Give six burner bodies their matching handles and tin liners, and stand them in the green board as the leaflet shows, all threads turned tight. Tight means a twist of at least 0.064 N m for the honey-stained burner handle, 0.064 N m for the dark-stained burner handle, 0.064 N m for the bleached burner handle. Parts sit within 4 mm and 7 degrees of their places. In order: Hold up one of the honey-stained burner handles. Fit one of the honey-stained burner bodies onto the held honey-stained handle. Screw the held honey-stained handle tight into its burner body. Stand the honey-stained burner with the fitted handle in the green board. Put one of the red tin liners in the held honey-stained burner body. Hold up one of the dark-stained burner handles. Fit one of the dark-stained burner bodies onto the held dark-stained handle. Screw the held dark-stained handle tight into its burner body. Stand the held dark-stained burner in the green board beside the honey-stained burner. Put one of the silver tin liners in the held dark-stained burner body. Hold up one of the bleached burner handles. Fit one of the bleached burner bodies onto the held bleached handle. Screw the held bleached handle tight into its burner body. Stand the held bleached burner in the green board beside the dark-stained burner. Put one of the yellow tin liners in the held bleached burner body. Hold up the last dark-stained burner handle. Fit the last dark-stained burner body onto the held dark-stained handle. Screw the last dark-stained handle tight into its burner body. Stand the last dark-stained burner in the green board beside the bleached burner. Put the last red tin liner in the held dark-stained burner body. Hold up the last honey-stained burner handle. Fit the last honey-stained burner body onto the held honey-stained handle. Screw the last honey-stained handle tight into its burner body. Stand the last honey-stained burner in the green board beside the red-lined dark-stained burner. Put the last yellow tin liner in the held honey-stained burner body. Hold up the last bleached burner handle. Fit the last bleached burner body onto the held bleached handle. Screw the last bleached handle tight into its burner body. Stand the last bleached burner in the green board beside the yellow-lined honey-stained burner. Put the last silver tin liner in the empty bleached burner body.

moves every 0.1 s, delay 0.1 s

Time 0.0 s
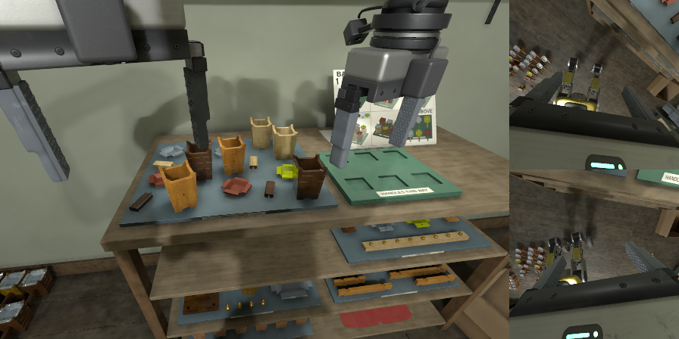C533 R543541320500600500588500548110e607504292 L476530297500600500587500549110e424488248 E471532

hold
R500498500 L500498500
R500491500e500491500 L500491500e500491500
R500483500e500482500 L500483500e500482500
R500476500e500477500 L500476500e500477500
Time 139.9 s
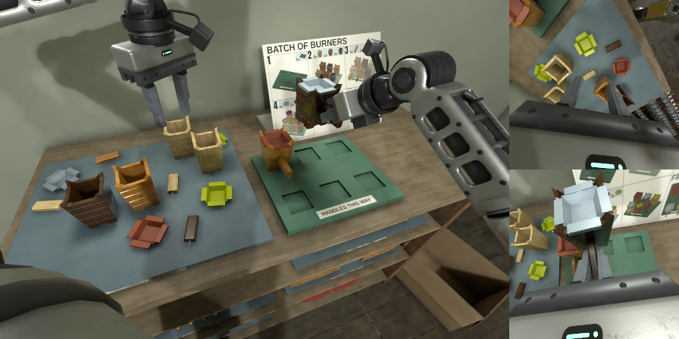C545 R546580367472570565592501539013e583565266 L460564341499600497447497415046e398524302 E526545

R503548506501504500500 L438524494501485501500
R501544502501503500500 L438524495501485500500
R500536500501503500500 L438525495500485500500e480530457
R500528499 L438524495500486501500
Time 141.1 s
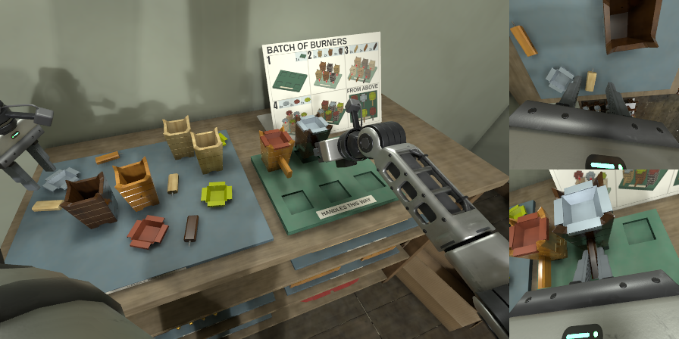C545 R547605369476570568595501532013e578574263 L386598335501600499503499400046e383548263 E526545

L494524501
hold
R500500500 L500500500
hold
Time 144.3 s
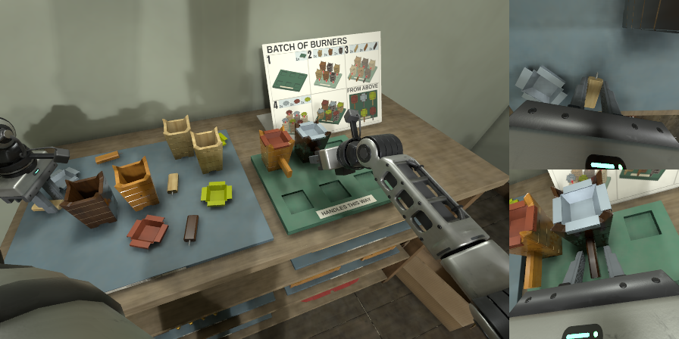C545 R548611369475569568594501533036e578576261 L381620335500600500507500400024e383550264 E526545

R503467491506496498500 L500473500500508500500
R504452482515490494500 L502457500500516500500e498494496
R501449472526483489500 L504447500500524500500e499496498
R499452464534478483500 L509444501500530500500e499494502
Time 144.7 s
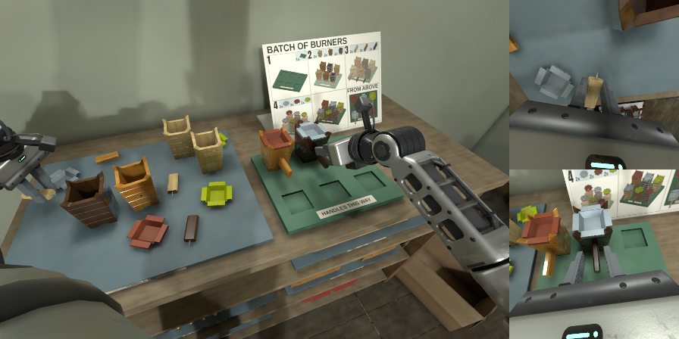C545 R549596364472559575590490542036e585576257 L382607335500600500490500400024e383549263 E526545

R497457456539476477500 L521444503499535500500e499490508
R495463451540477473500 L534450505499539500500e499485514
R494467448539479469500 L547460506500541500500e500483518
R494469446538482466500 L556471507500543500500e502485523
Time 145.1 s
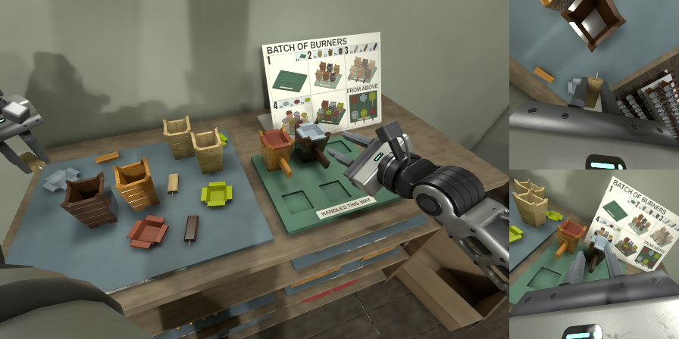C545 R548579345459525588561436547036e603580237 L392585336500600500441500419024e382545265 E526545

R494470444537487463500 L561480508500545500500e504487527
R493471447534491465500 L563485508499546499500e507487532
R491475460526495473500 L563487508499546499500
R492482475517498482500 L563487508500547499500
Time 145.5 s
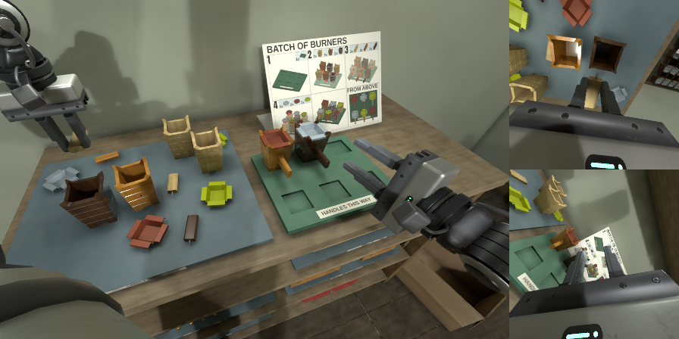C545 R545566322451504587512401511036e614576219 L419576339500600500404500473024e384539276 E526545

R496492489508499491500 L563487508500548499500
L563486507500548499500
L564486505500548499500
L564486503501549499500e531475539
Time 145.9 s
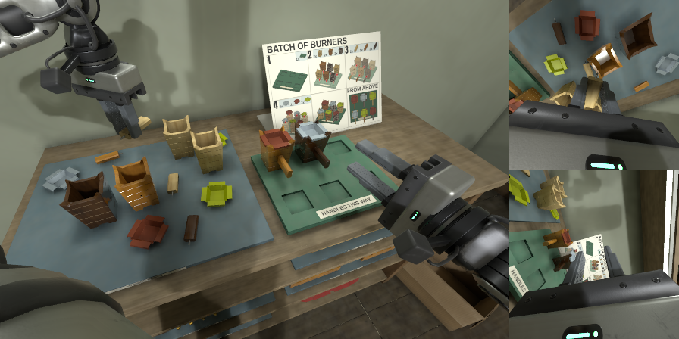C545 R543563318450501587500400501036e615576214 L449569342500600500414500551024e394529298 E526545

L563486501501549500500
L562486499500548500500
L563487496499547499500
L563486494500546499500
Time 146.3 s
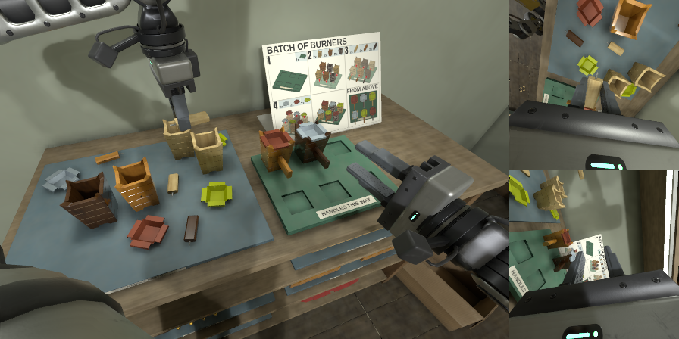C545 R543563318450501587500400501036e614576214 L473565342499600500461500592024e406521310 E526545

L563486493500545499500e549481525
L563486493500544499500e552482521
L563486493500543499500e555484517
L563488492500542499500
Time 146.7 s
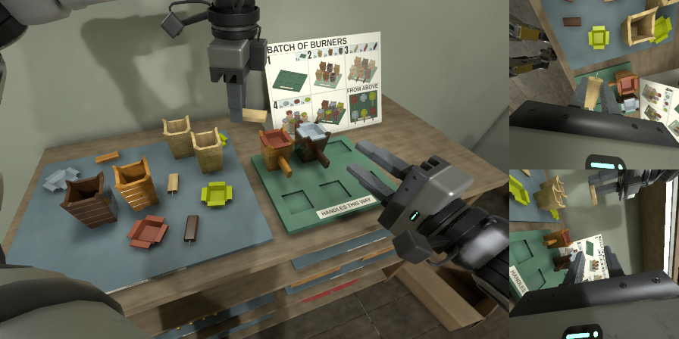C545 R543563318450501587500400501036e614576214 L500558339500600499526501597024e427513321 E526545

L563489491501539499500
R500500500 L560495490501536499500
L554505488500532500500
L542516488500525500500
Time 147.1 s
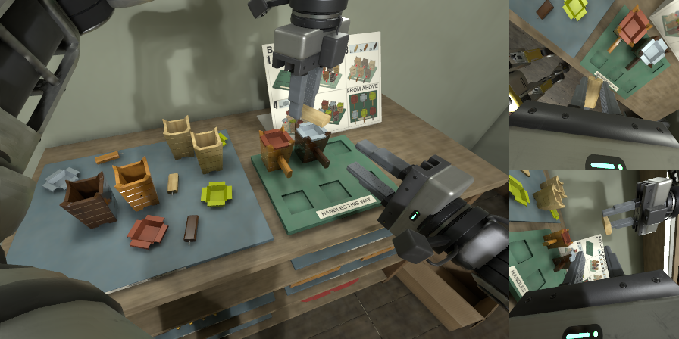C545 R543563318450501587500400501036e614576214 L526555335500600500574500567024e452510326 E526545

L525523489500516499500
L511522491500508499500
L503513495
hold
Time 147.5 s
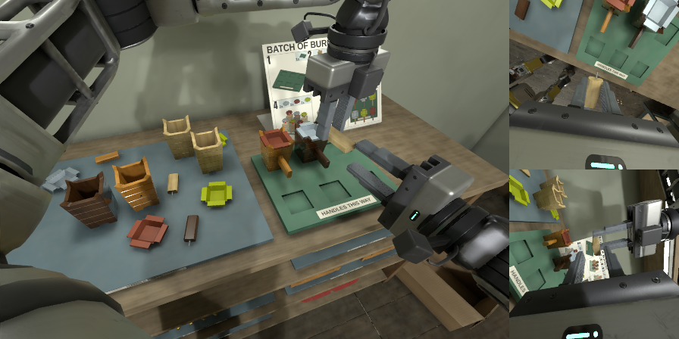C545 R543563318450501587500400501036e615576214 L536564331500600499586500550024e464514326 E526545

L499500500500500500500
hold
R498500503501500500492
R494499510
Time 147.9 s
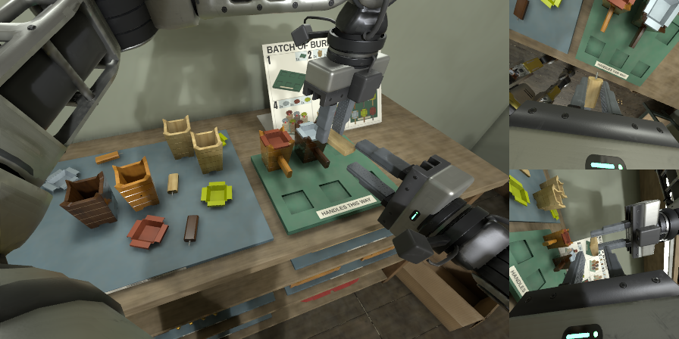C545 R543563318450500587500400501031e615576214 L536564330500600499587500550024e464514326 E526545

R491499516
R490499519 L500500501
R490500517
R492500512
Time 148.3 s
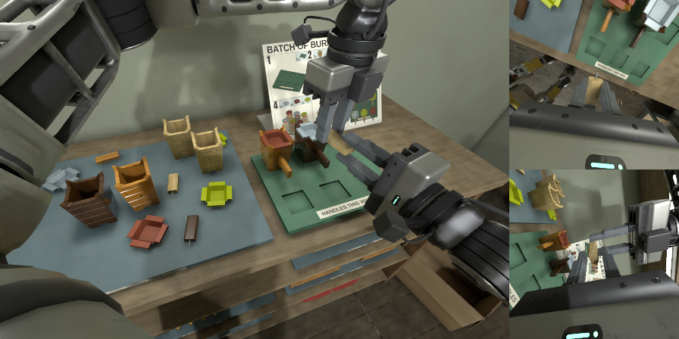C545 R540563325450500587500400500028e612578221 L536564331500600499586500550024e464514326 E526545

R496500507
R499500503
R500500501
R500500500500500500472
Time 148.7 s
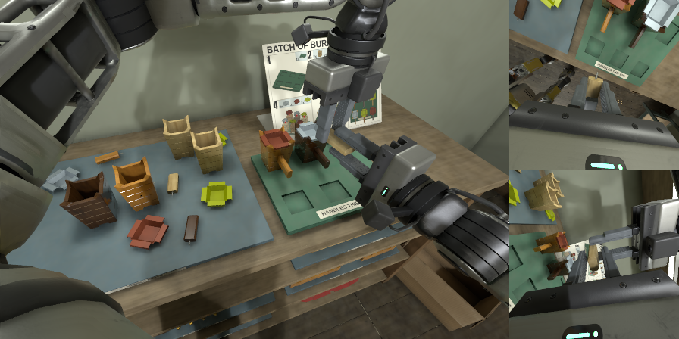C545 R538563327450500587500400500028e610578225 L536564331500600499586500550024e464514326 E526545

hold
hold
hold
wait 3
L500500500500500500520
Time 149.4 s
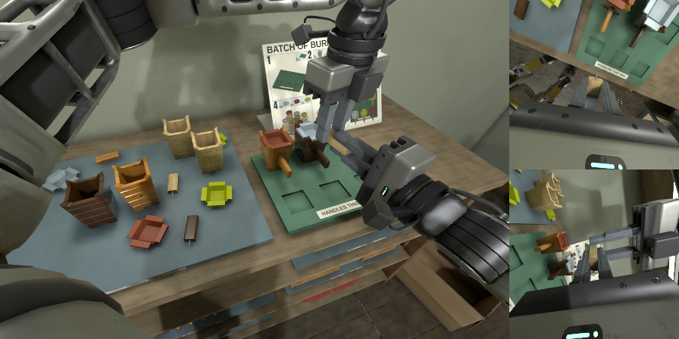C545 R538563327450500587500400500013e610578225 L536564331500600499586500550024e464514326 E526545

hold
hold
hold
L499499500500499500500
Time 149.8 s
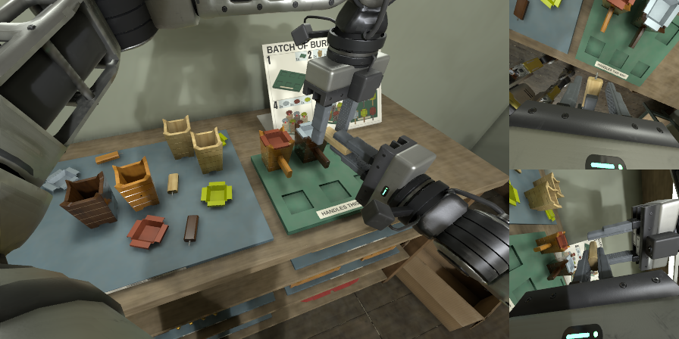C545 R538562327450500587500400500013e610578225 L536564331500600499586500550044e464514326 E526545

L495493503500495500500
R500500500501500498500 L488489508500489500500
R499500500508500485500 L476496516500475500500
R499500500517500471500 L466508522500462500540e467500501
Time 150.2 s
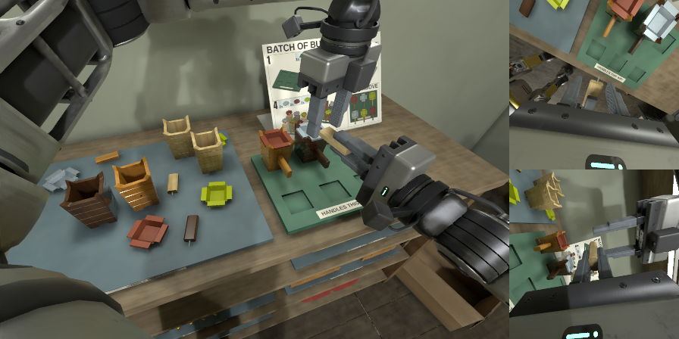C545 R538563327450500587497400498013e610578225 L532561333500600499580500561044e462513326 E526545

R500500501521500465500 L461515525500453500540e464501500
R500500500521500464500 L461516524500450500538
R500500500521500463500 L463516524500449500500
R500500500521500463500 L464516523500448500500
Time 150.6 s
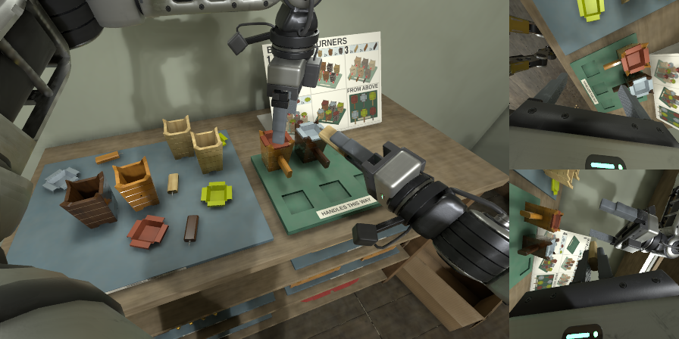C545 R538563327450500587448420470013e613573227 L516567343501600500522500597094e447514327 E526545

R500501500521500464500 L464515523500448500500
R500501500521499464500 L465515522500448500500
R500500500521500464500 L466515522500448500500
R500500500519500466500 L465516522500449501500e479504494
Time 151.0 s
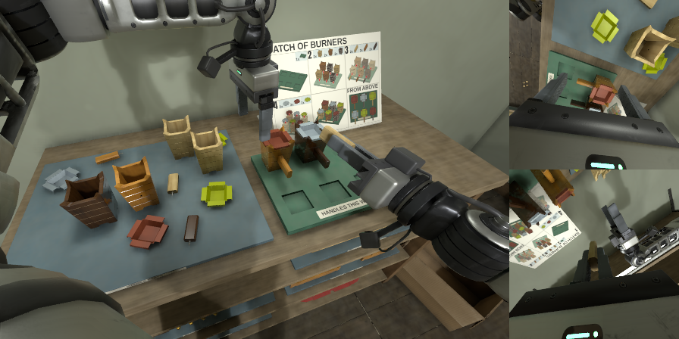C545 R538563328450499586416478451013e617565229 L499575354501600500440500580094e433518324 E526545

R500500500512500479500 L464516522500449501500e481504494
L463516523500448500500e481507494
L461518525500448500500e482508494
L460519526500450500500e485509495
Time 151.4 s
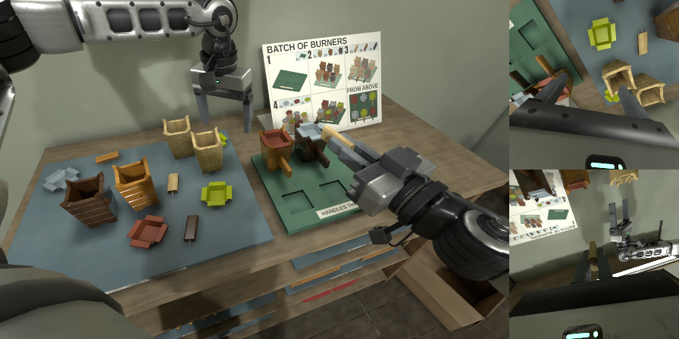C545 R538563327450500586414500450013e618563230 L485581363501600500403501525094e426520322 E526545

R499500500500500500500 L465521522500459500500e489508496
L473522517500470500500
L485514509500483501500
L495505503
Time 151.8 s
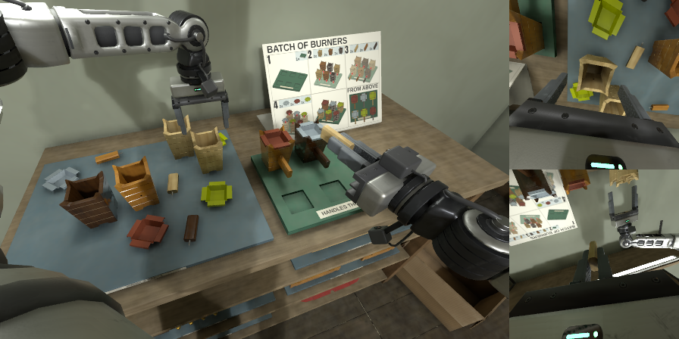C545 R538563327450500586414500450013e618562230 L472589371500600500404500471094e421523321 E526545

hold
hold
L501513499
L502526499500501499500
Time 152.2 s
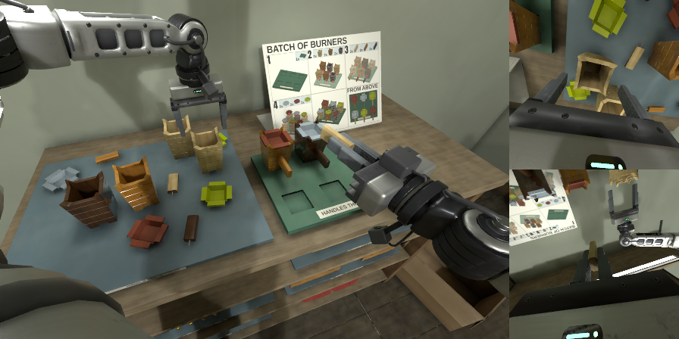C545 R538563327450500586414500450013e618562231 L471590372500600500405500469094e421524321 E526545

L502532499
L501529500
L500522500
L500514500
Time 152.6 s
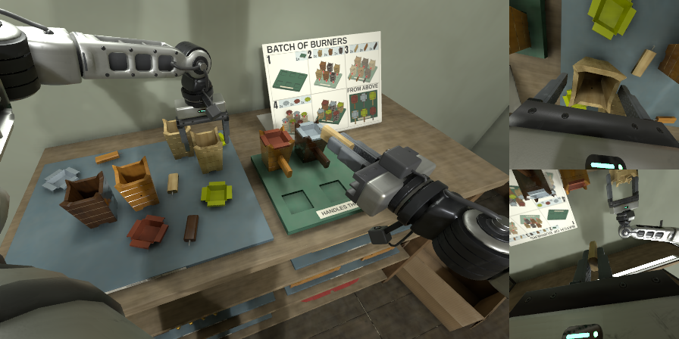C545 R538563327450500586414500450013e618562231 L472603371500600500405500470094e423528322 E526545

L500507500
hold
hold
L500500499500500500460
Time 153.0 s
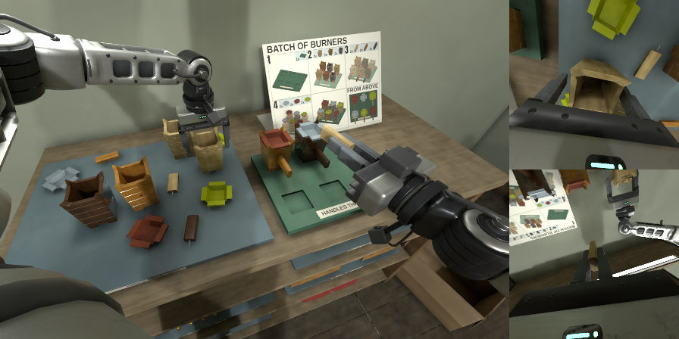C545 R538563327450500586414500450013e618562231 L472606371501600500405500470094e423530322 E526545

L500500499500500500460
L500500500500500500460
L500500500500500500490
L500500500500500500490
L500500500500500500490
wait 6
L505483498500510501500
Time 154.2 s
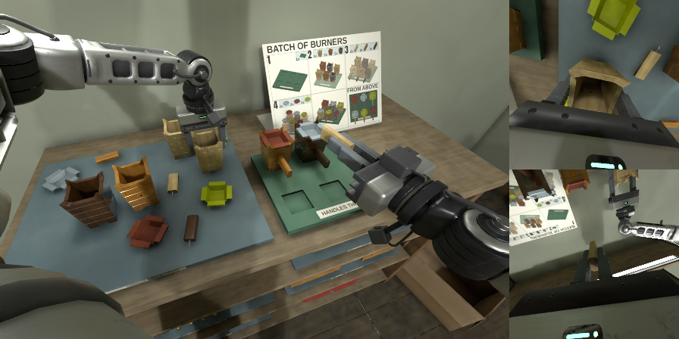C545 R538563327450500586414500450013e618562231 L472606371501600500405501470071e423530322 E526545

L511467496500521501500
L520458493500534500500
L526460490500545500500
L528463489500551500500e511485503
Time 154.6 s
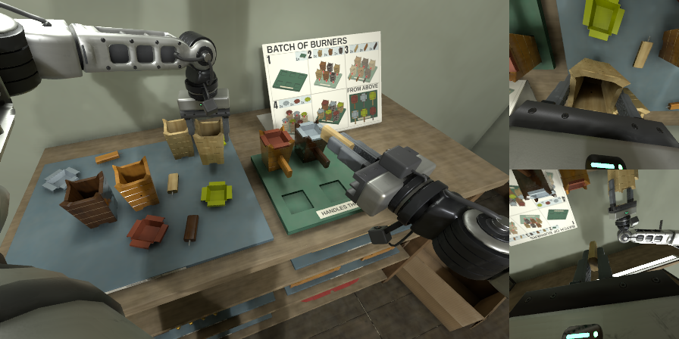C545 R538563327450500586414500450013e618563231 L476594369500600500400500498071e424526322 E526545

L527466489499552500500e513484503
L526467490499552500500
L526468490500552500500
L527470490500552500500
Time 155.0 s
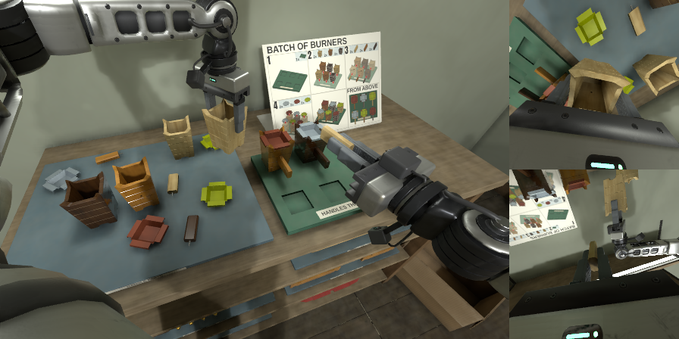C545 R538563327450500586414500450013e618563230 L489578364500600500433500575071e431519324 E526545

L528472489500552500500
L529475489499551500500
L531477488500551500500e523489503
L535481486500552500500e527490503
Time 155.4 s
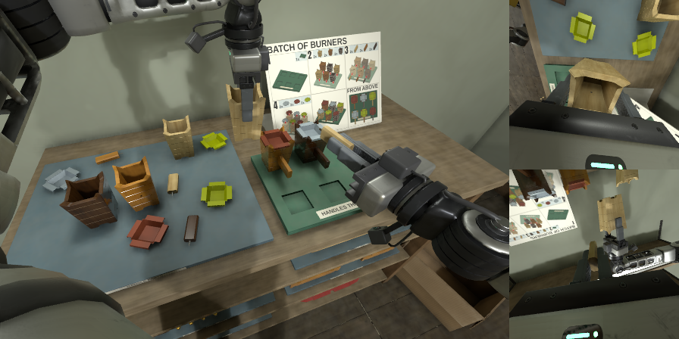C545 R538563327450500586414500450013e618563230 L502566360499600499504501600071e440515326 E526545

L539486485500552500500e531493503
L542492483499550500500
L542496481500546500500
L534499479500534500500
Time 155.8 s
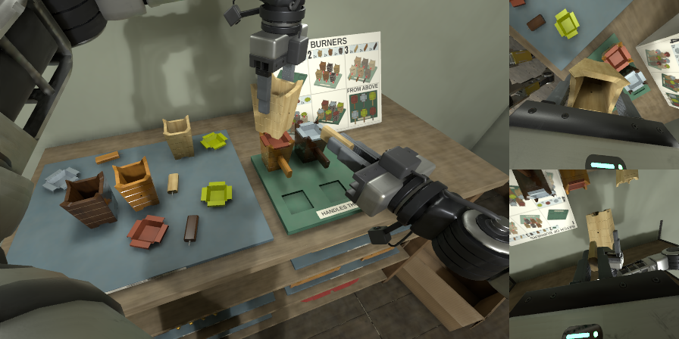C545 R538563327450500586414500450013e618563230 L519561353499600500571501571071e454513327 E526545

L524500479500520500500
R500500500 L512500486
L504500495500502500500
hold
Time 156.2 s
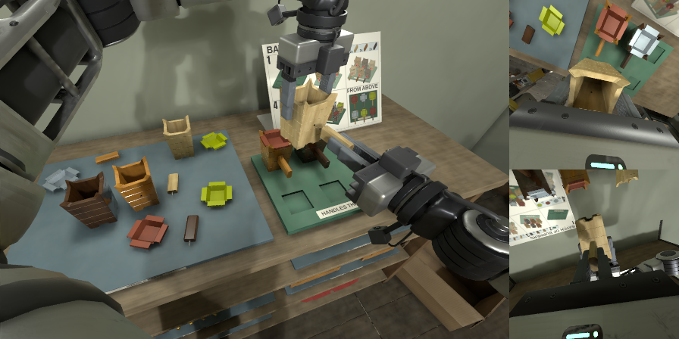C545 R538563327450500586414500450013e618563231 L527561346499600500587501550071e459513327 E526545

hold
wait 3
L499500500
hold
hold
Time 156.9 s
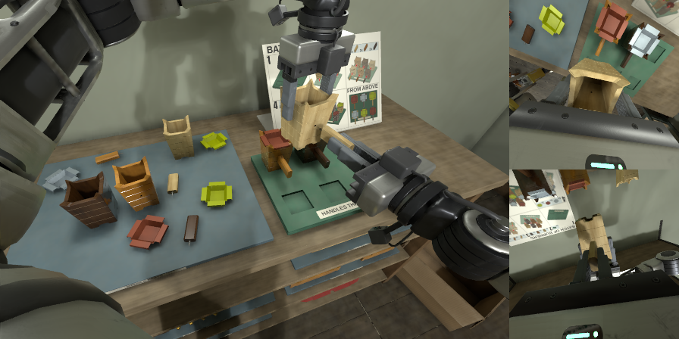C545 R538563327450500586414500450013e618563230 L527561346499600500587501550071e459513327 E526545

L500499500
hold
R499500501
R498501504
R497501505
R497501506
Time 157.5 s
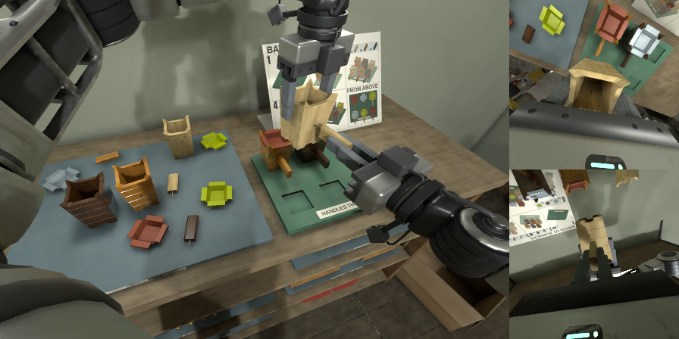C545 R537563329450500586414500450013e618563231 L527561346499600500587501550071e458513327 E526545

R497500505499500500500
R497500505
hold
R499501502 L500500500
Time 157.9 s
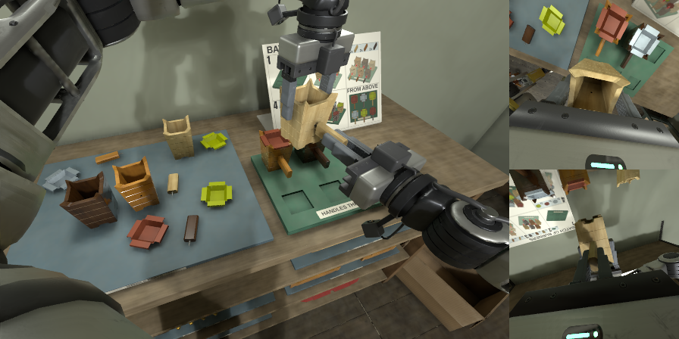C545 R536563331450500586414499450013e616563234 L527561346499600500587501550071e458513327 E526545

R499500501494500511500
R499500501482500531500
R500500500473500545500
R500500500471500550500
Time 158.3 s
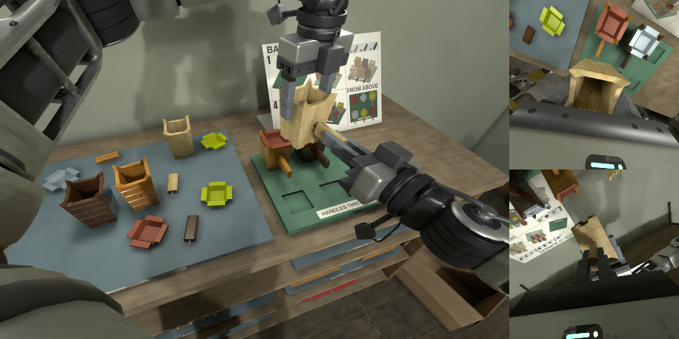C545 R536563331450500586422457455013e615567232 L527561346499600500587501550071e458513327 E526545

R499500501470500551500
R499500501470500550500
R499500501471500550500
R499500500471500550500
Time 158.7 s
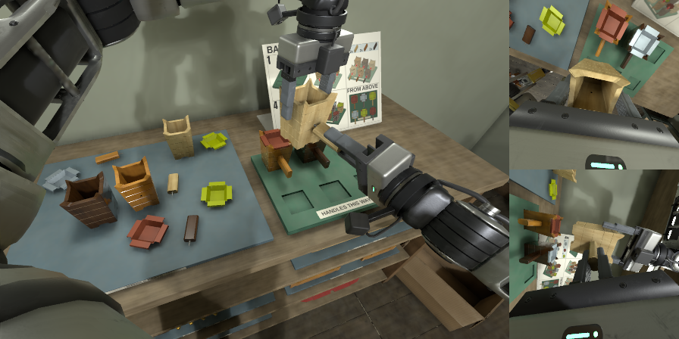C545 R536563331450500586478403487013e610576229 L527561346499600500587501550071e458513327 E526545

R499500500471500550500
R499499501471500550500e481522494
R499499501471500550500
R499500501471500550500
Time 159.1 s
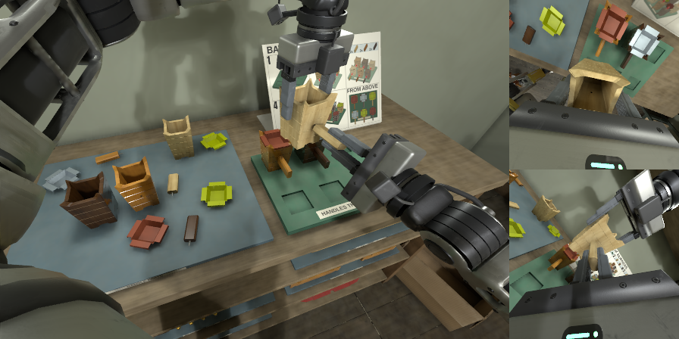C545 R536563331450500586541412524013e605583227 L527561346499600500587501550071e458513327 E526545

R499500501470500550500
R499500501470500550500
R499500501471500550500
R499500501471500550500
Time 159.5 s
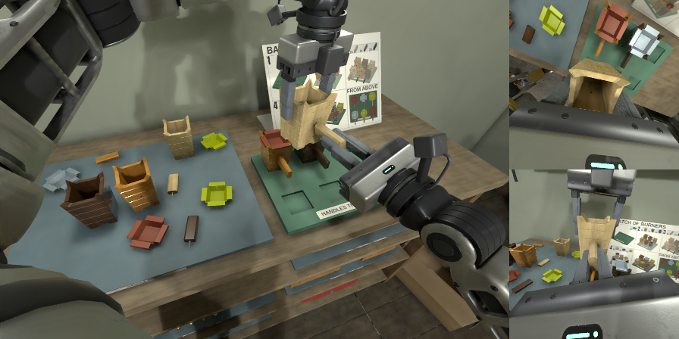C545 R536564331450500586586489550013e591595224 L527561346499600500587501550071e458513327 E526545

R499499501471500550500
R499499501471500550500
R499500501471500550500
R499500501471500550500e452513502
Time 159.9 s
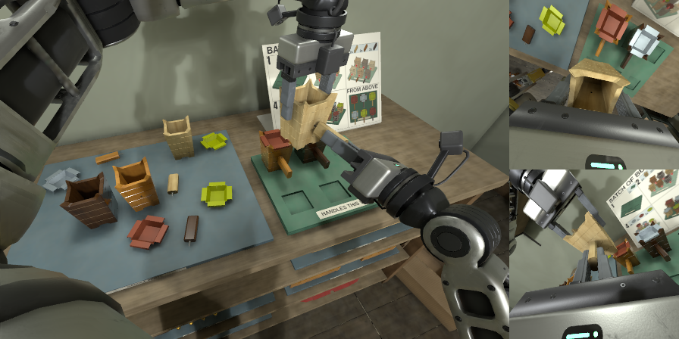C545 R536564331450500586569560540013e579601223 L527561346499600500587501550071e458513327 E526545

R500500501471500550500
R499500501471500550500e459505504
R499500501471500550500e478501503
R500500501471500550500e489500502
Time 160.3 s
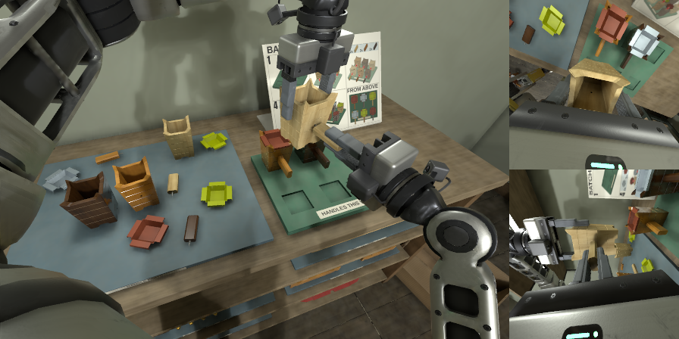C545 R536563331450500586497600498013e559605224 L527561346499600500586501550071e459513327 E526545

R500500501470500551500e495500502
R499500501470500551500e499500501
R499500501477500539500e499500501
R499500501489500519500
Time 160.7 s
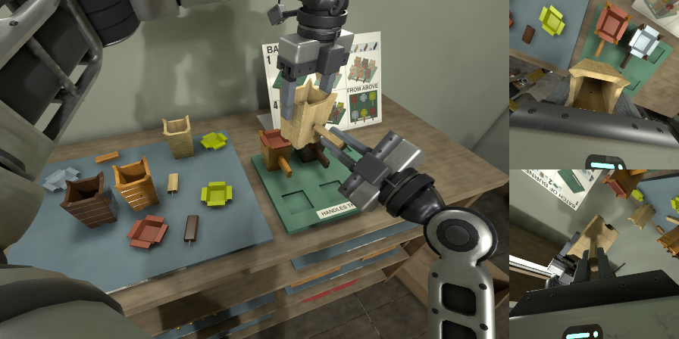C545 R536563331450500586439571465013e557605224 L527561346499600501586501550071e458513327 E526545

hold
hold
R500499501500500499521
hold
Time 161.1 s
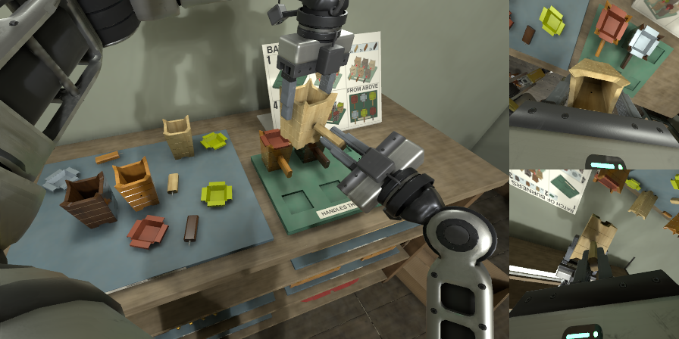C545 R536563331450500586433563461013e557605225 L527561346499600501587501550071e458513327 E526545

hold
hold
R500501499502500496500
R500500499513500478500
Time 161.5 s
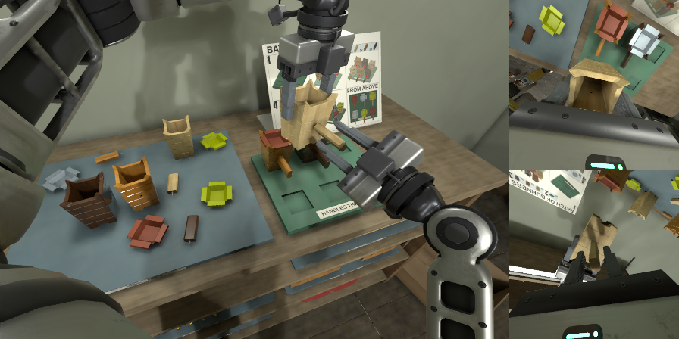C545 R536563331450500586434564461034e557604225 L527561346499600500587501550071e458513327 E526545

R499500500524500459500
R500500500529500450500
R500500500530500448500
R500500500531499447500
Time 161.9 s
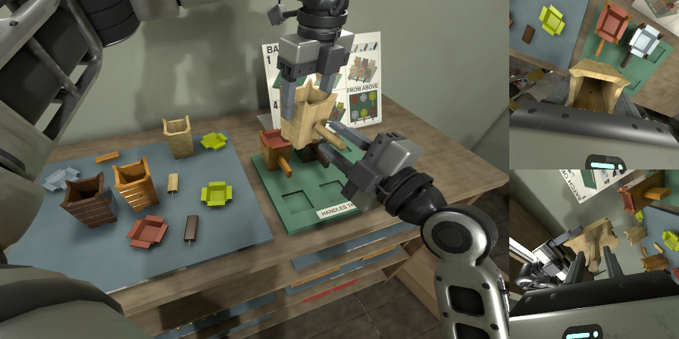C545 R536563331450500587483598490034e569603224 L527561346499600500587501550071e458513327 E526545

R500500500531499447500
R500500500530500448500
R499500499530500448500
R499500499530500448500
